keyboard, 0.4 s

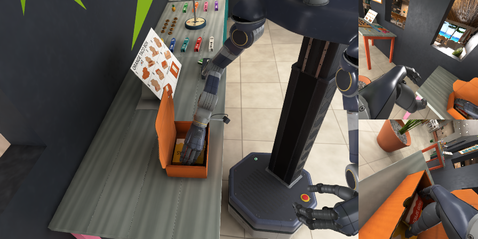R -56 833 625, -46 89 4, -8 0 -100, 96, tips 15 -9 124, 21 103 125, 4 103 125, -13 103 122, -28 103 103. L 225 554 264, -59 57 58, 69 -1 72, 48, tips 14 -15 124, 24 -78 125, 6 -79 125, -10 -41 67, -21 -39 60. Base. Camera 874, -9 70 71, 99 12 0

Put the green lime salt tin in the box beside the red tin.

R> r94 x1 L> x1
